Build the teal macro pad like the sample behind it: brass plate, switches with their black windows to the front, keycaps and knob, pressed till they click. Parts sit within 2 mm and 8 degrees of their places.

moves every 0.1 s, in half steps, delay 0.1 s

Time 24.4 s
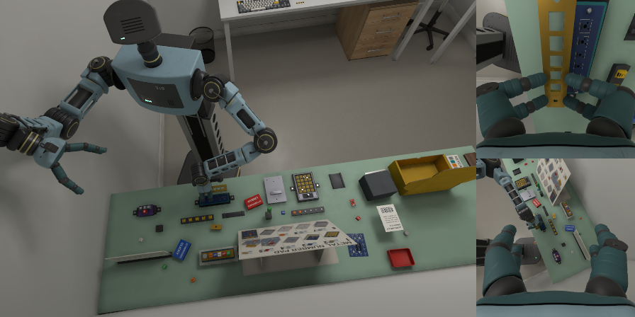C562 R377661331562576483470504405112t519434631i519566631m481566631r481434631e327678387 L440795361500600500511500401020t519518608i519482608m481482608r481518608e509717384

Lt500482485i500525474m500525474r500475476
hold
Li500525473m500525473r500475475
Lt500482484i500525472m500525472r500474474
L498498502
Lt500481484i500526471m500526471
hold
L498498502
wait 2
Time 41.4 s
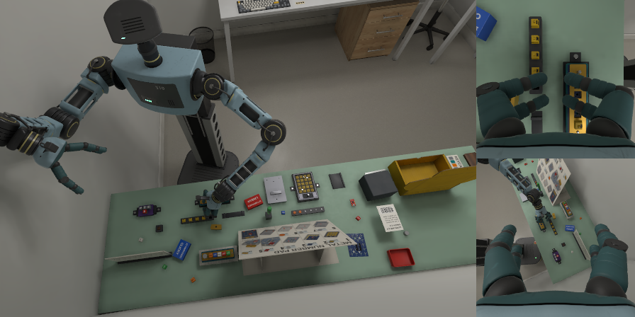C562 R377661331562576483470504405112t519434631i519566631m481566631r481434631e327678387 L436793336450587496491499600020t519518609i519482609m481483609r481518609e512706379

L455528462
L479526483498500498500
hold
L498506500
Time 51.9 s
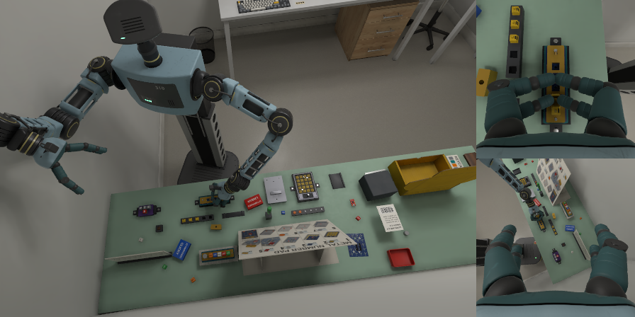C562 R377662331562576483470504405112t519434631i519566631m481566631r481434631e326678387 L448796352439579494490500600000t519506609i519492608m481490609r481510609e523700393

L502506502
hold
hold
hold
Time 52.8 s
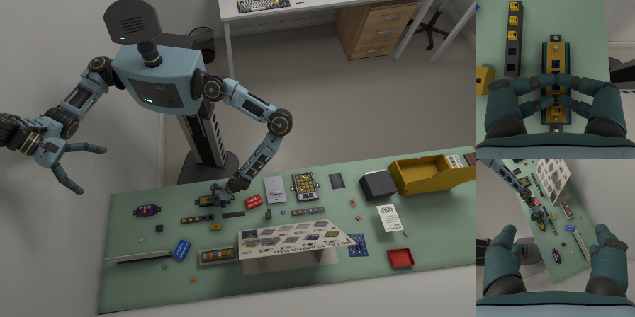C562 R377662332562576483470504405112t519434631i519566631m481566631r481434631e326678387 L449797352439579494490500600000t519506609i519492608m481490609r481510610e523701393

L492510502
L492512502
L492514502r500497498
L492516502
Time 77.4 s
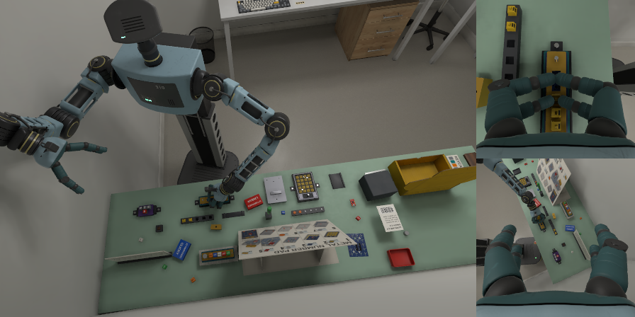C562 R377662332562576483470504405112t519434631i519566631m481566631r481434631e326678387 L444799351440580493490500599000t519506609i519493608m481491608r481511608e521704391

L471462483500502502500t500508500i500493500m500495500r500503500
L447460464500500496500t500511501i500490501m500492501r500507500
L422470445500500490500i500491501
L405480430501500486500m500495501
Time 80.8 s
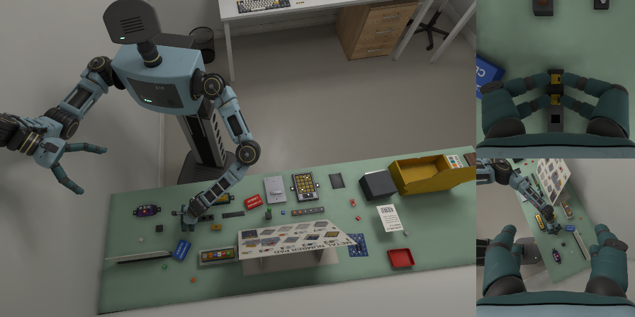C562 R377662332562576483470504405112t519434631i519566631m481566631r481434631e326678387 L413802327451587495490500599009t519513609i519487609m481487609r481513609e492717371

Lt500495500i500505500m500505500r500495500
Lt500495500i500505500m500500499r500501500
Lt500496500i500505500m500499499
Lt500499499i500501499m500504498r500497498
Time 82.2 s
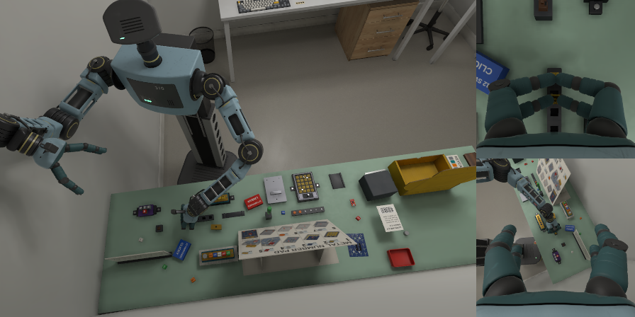C562 R377662331562576483470504405112t519434631i519566631m481566631r481434631e326678387 L416795330450587495490500599000t519507608i519493608m481490609r481510609e498713372

L579460575497500514500
L591470585499500516500
R500500504 L593478589499502518500
L587490583499502516500
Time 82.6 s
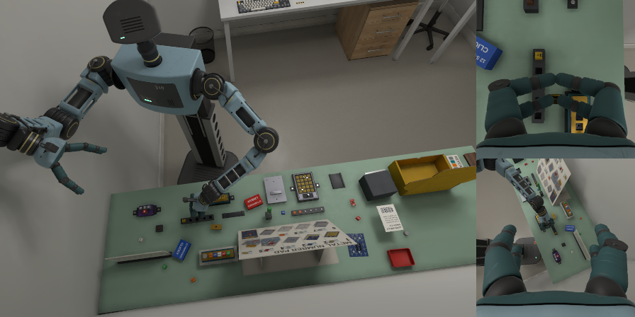C562 R377662332562576483470504405112t519434631i519566631m481566631r481434631e326678387 L430790343443582494490500599000t519507608i519493608m481490609r481510609e514706382

L573502573499502514500
L552516550
L529526531
L511524514
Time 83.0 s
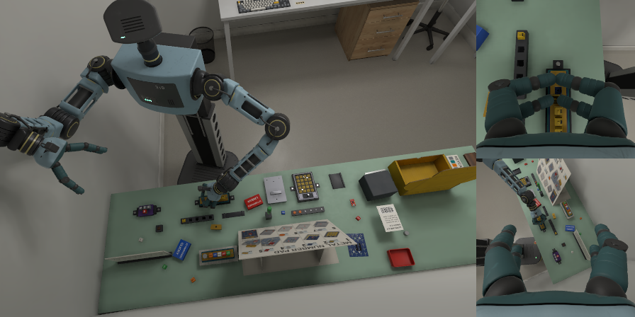C562 R377662332562576483470504405112t519434631i519566631m481566631r481434631e326679387 L439793351439579494490500600000t519507608i519493608m481490609r481510609e521702390

hold
L500506504
hold
hold
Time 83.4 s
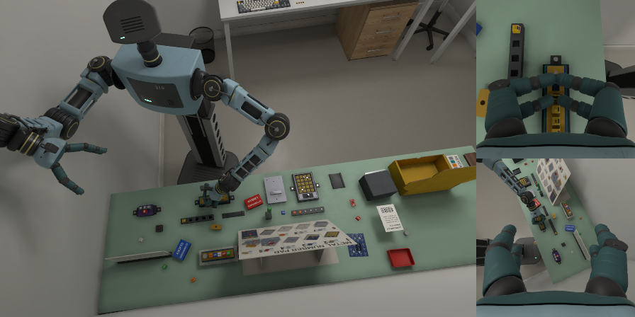C562 R377662332562576483470504405112t519434631i519566631m481566631r481434631e326678387 L439794351439579494490500600000t519507608i519493608m481490609r481510609e521703390

hold
L498504502
L498510502
L498512502
L500510502
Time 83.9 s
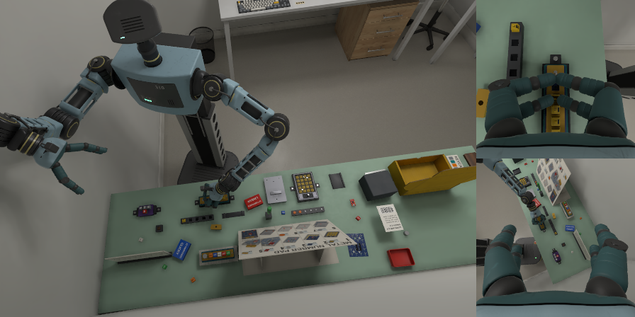C562 R377662331562576483470504405112t519434631i519566631m481566631r481434631e326678387 L439795351439579494490500600000t519507608i519493608m481490609r481510609e520703390

L502508502
L502506502
L502504502
L500504502
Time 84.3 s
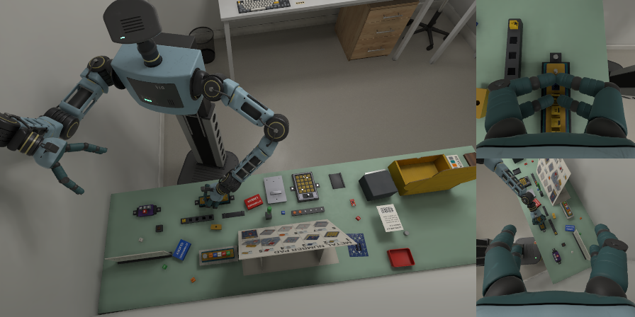C562 R377662332562576483470504405112t519434631i519566631m481566631r481434631e326678387 L439797351439579494490500600000t519507608i519493608m481490609r481510609e520704390

hold
hold
hold
hold
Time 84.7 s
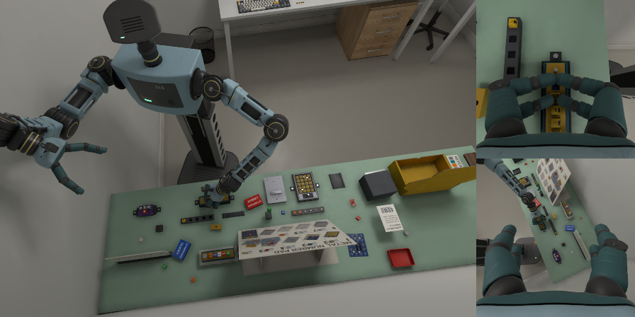C562 R377662332562576483470504405112t519434631i519566631m481566631r481434631e326678387 L439797351439579494490500600000t519507608i519493608m481490609r481510609e520704390

hold
L496502502
L494506502
L492510502
L492512502
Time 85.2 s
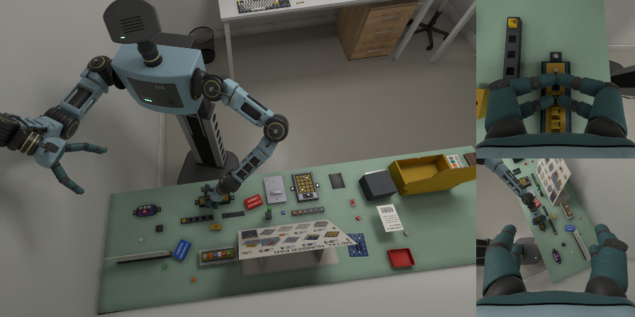C562 R377662332562576483470504405112t519434631i519566631m481566631r481434631e326678387 L439798351439579494490500600000t519507608i519493608m481490609r481510609e519705389

L492514502
L492518502r500497499
L490520502
L490522502
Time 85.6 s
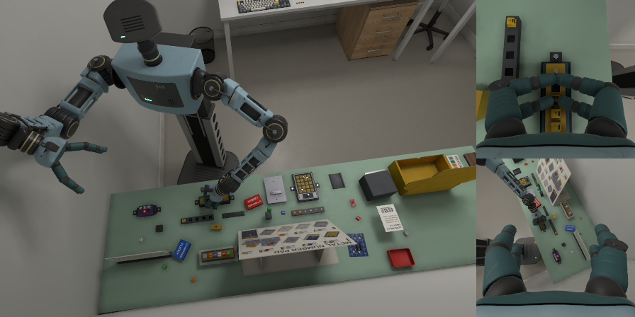C562 R377662332562576483470504405112t519434631i519566631m481566631r481434631e326678387 L438799351440579494490500600000t519507608i519493608m481490607r481511607e519706389

L488524502
L486526501
L488526502
L498500498500500500500
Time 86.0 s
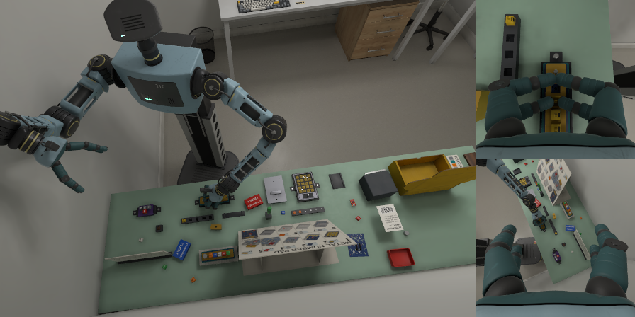C562 R377661333562576483470504405112t519434631i519566631m481566631r481434631e326678387 L438800351441580493490501599000t519507608i519493608m481490605r481511605e518706388

L500500500500500502500
L498500500500500504500
hold
L496504502
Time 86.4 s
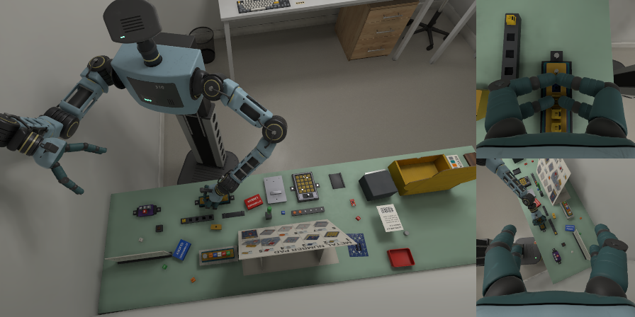C562 R377662332562576483470504405112t519434631i519566631m481566631r481434631e326678387 L438799351441580494489500599000t519507608i519493608m481491607r481512607e519706388

hold
L496502502
L496490504500500504500t500502500i500498500m500500501r500498501
L492472502t500507500i500493500m500496501r500503501
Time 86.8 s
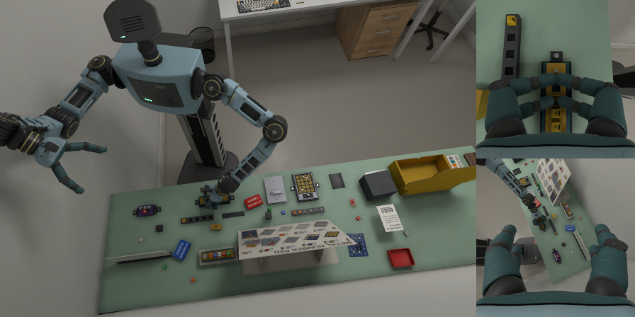C562 R377662332562576483470504405112t519434631i519566631m481566631r481434631e326678387 L439799351440580494490500599000t519507608i519493608m481490608r481511608e519705389

L470456487500502500500t500510501i500490501m500492501r500506501
L445448468500502494500t500509501i500491501r500507501
L418460449500502490500
L398476432501500486500t500502500
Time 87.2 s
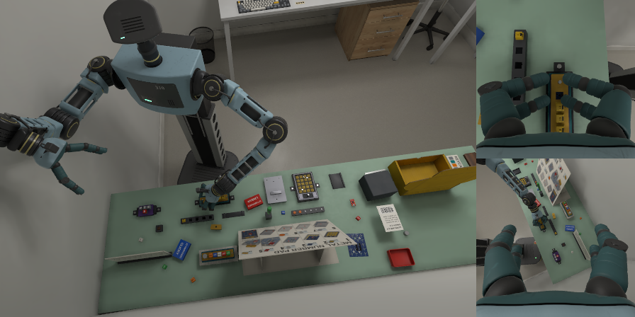C562 R377662332562576483470504405112t519434631i519566631m481566631r481434631e326678387 L430792345442581495491500600019t519518609i519483609m481483609r481517609e517705385

L387492424501500484500
L383500420501500484500
L391508426501500486500
L402516436498500488500
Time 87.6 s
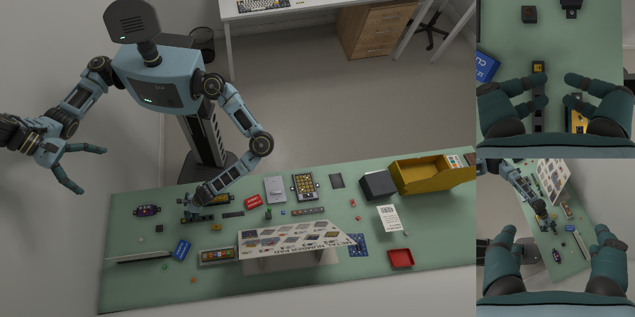C562 R377662331562576483470504405112t519434631i519566631m481566631r481434631e326678387 L412792332449586496491499600020t519518609i519482609m481482609r481518609e501712373

L428524455498500490500
L455532472
L478528487
hold
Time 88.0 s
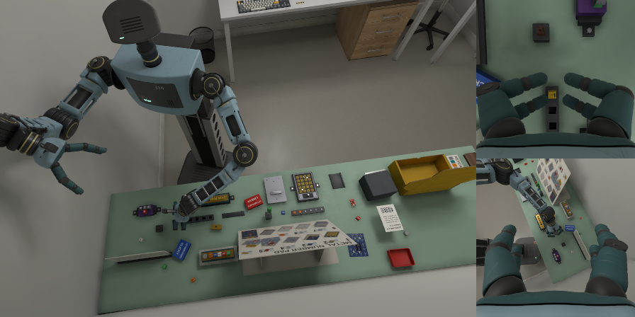C562 R377662332562576483470504405112t519434631i519566631m481566631r481434631e326678387 L404796327452587496491499600020t519518609i519482609m481482609r481518609e489716369

hold
hold
hold
L504500498500496500500
L506500496
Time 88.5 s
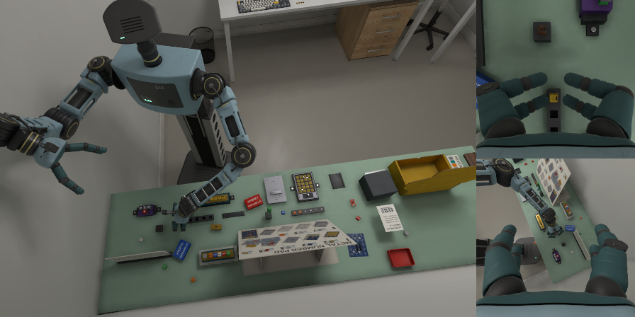C562 R377662332562576483470504405112t519434631i519566631m481566631r481434631e326679387 L404797327452587495491500600020t519518609i519482609m481482609r481518609e488716369

L506508496500496500500
L504516498
L502522500
L500524502
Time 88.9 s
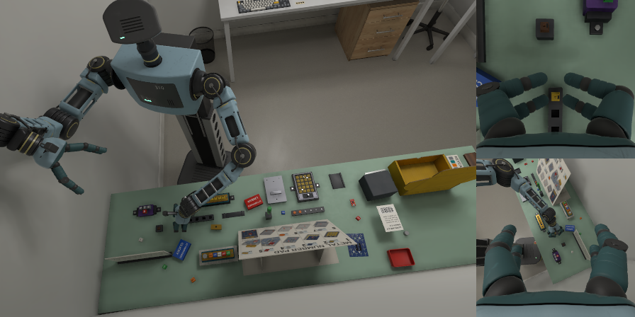C562 R377662332562576483470504405112t519434631i519566631m481566631r481434631e326679387 L405800326452587495489500599020t519518609i519482609m481482609r481518609e487717369

L500520502
hold
R500500504 L500506502
hold
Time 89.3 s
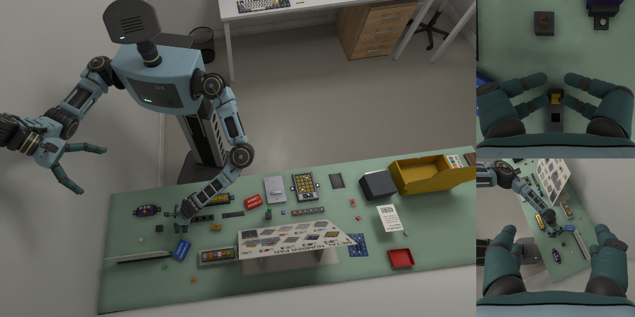C562 R377662332562576483470504405112t519434631i519566631m481566631r481434631e326679387 L405802326452587495489500599020t519518609i519482609m481482609r481518609e486718369

hold
hold
Lt500495500i500505500m500505500r500495500
hold
Lt500495500i500505500m500505500r500495500
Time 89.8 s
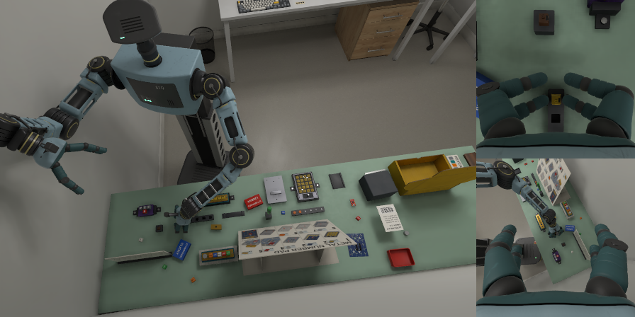C562 R377662332562576483470504405112t519434631i519566631m481566631r481434631e326679387 L405803326452587495489500599015t519516609i519484609m481484609r481516610e486719369

L500498502t500495500i500505500m500499500r500500499
Lt500495500i500505500m500499500
Lt500495500i500505500m500498500
Lt500495500i500505500
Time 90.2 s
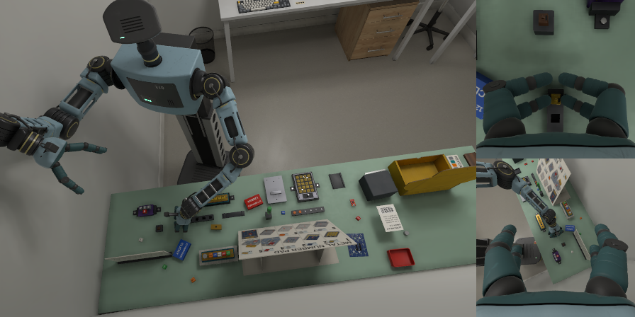C562 R377662332562576483470504405112t519434631i519566631m481566631r481434631e326679387 L405803326452587495489500599003t519509609i519490609m481486609r481516610e486719369

Lt500496500i500505500
Lt500500499i500501499m500503499r500497499
Lt500499498i500502497m500505498r500495498
Li500502497
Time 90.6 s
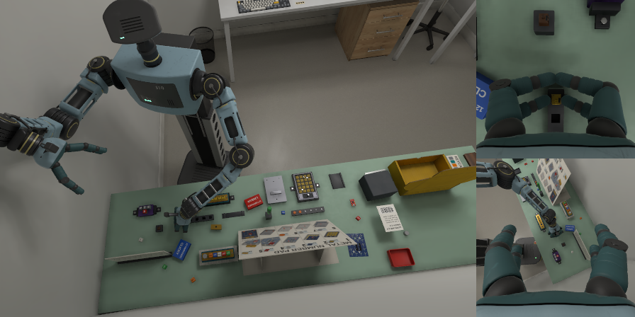C562 R377662332562576483470504405112t519434631i519566631m481566631r481434631e326679387 L405802326452587495489500599000t519507609i519493609m481487608r481514609e486718369

Lt500498499m500503499
Lt500498501i500503501m500503502r500497502
Lm500503502r500496502
Lt500500499i500501499m500500501r500500501
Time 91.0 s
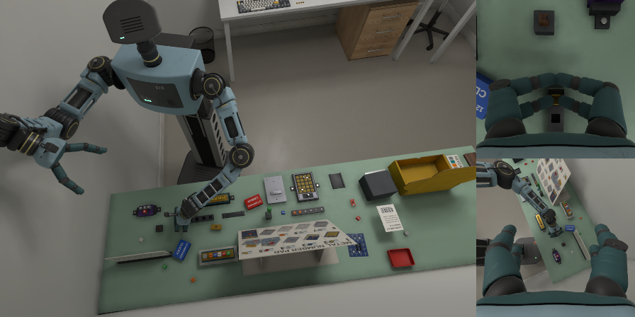C562 R377662332562576483470504405112t519434631i519566631m481566631r481434631e326679387 L405802326452587495489500599000t519506610i519493610m481490609r481511609e486718369

Lt500499498i500502497m500500498r500500498
hold
Lm500501499
Lt500498499r500499499
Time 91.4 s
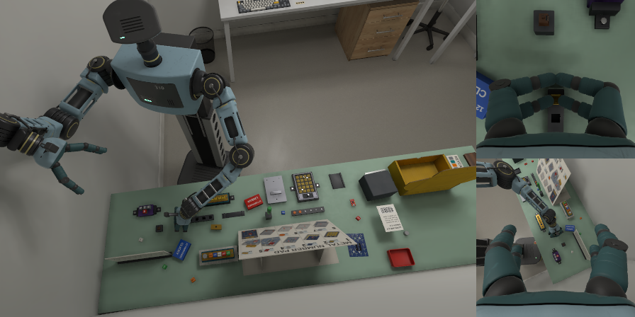C562 R377662331562576483470504405112t519434631i519566631m481566631r481434631e326679387 L405803326452587495489500599000t519506609i519493609m481490608r481512608e486718369

hold
L500484504m500501500
L502468504
L517452517500500502500t500499499i500502499r500499500
L539446533500500506500
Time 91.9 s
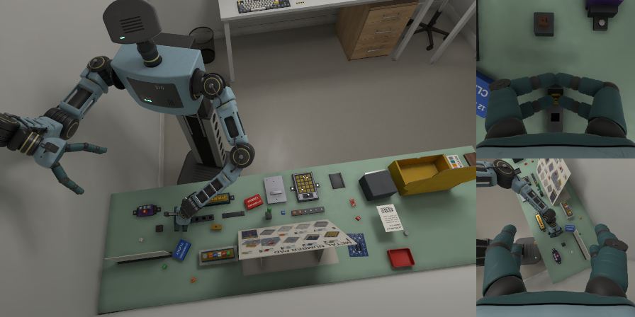C562 R377662332562576483470504405112t519434631i519566631m481566631r481434631e326679387 L406799326452587495489500599000t519506609i519493609m481491608r481511607e489717369

L564450556498500510500
L583460573497502514500
L597470584499502516500
L603476588499502518500t500499499
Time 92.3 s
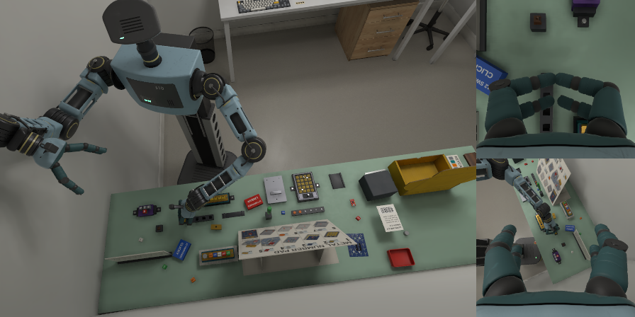C562 R377662332562576483470504405112t519434631i519566631m481566631r481434631e326679387 L417792336446584493489501599000t519506609i519493609m481491608r481510607e505711376

L597486584499502516500
L587498577499502514500
L562512556
L539526535i500501499
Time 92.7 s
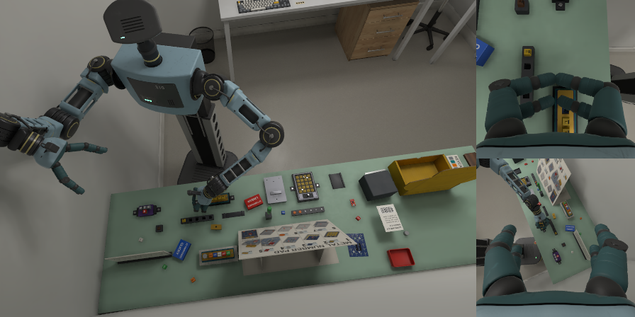C562 R377662332562576483470504405112t519434631i519566631m481566631r481434631e326679387 L432791349440579493490501599000t519506608i519493609m481491608r481510607e518704387

L517526519
hold
hold
hold
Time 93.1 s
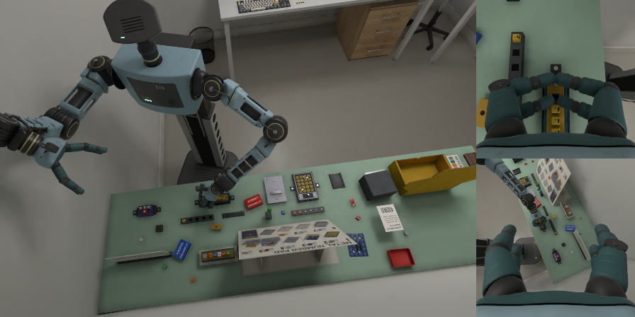C562 R377662331562576483470504405112t519434631i519566631m481566631r481434631e326679387 L434794351439579494490500600000t519506608i519493609m481491608r481510607e519705389

hold
L486488491e493496486
L471478479500500496500t500502500i500499499m500499500r500501500
L444476456500500492500t500507501i500494500m500495501r500504501
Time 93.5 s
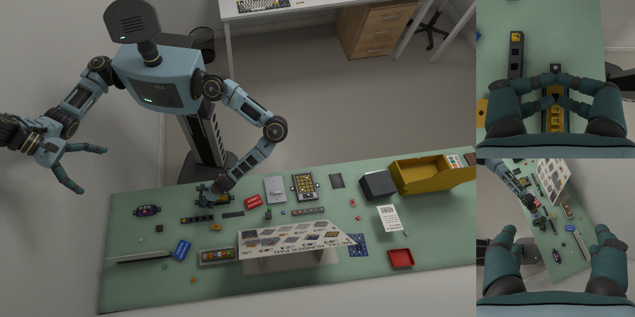C562 R377662332562576483470504405112t519434631i519566631m481566631r481434631e326679387 L433793350439579494490500599000t519506608i519493609m481491608r481510607e518705387

L420482437500498488500t500511501i500489501m500492502r500507502
L401492420501498484500t500510500i500490501m500492501
L391498414501498482500t500506500
L393506416501498482500r500502500
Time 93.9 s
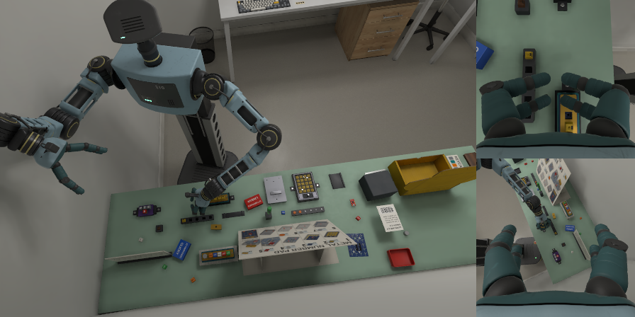C562 R377662331562576483470504405112t519434631i519566631m481566631r481434631e326679387 L419791338445584495490500599019t519518609i519483609m481483609r481517609e506710377

L405514424501498486500i500499500m500499500
L430524445500498490500
L455532466
L479526485498498496500
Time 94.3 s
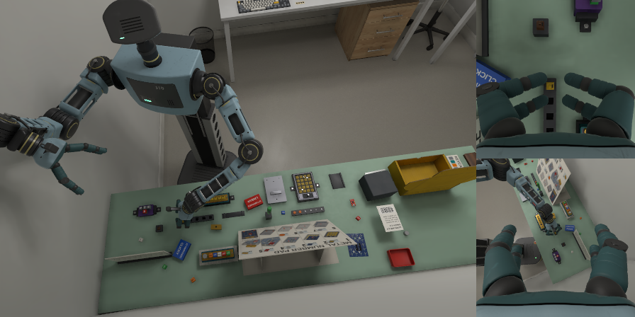C562 R377662331562576483470504405112t519434631i519566631m481566631r481434631e326679387 L407794328451587495489499599021t519518609i519482609m481482609r481517609e491715369

L492516496
hold
hold
hold
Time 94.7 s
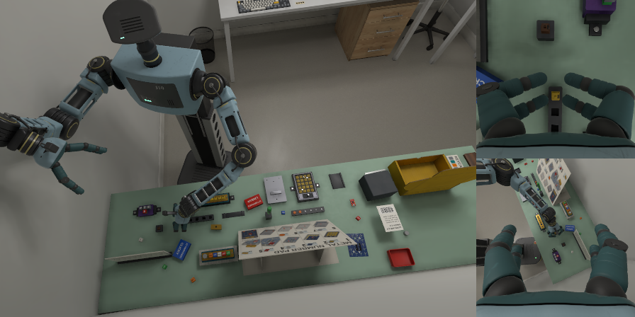C562 R377662332562576483470504405112t519434631i519566631m481566631r481434631e326679387 L405797326452588494488500599021t519518609i519482609m481482609r481517609e489716369

L500508504500504500500
L498516504500506500500
L500522504
L498524502
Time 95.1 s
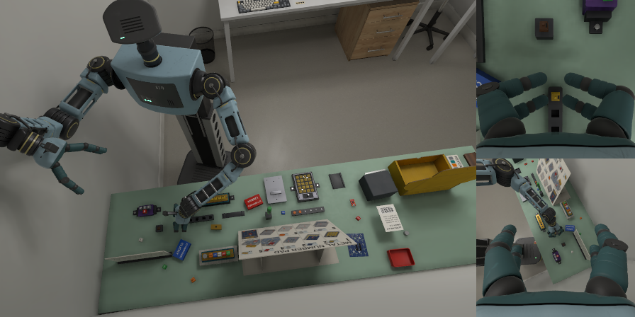C562 R377662332562576483470504405112t519434631i519566631m481566631r481434631e326679387 L405799326452588496491500600021t519518609i519482609m481482609r481517609e487717369

L500520502
hold
L500506504
hold
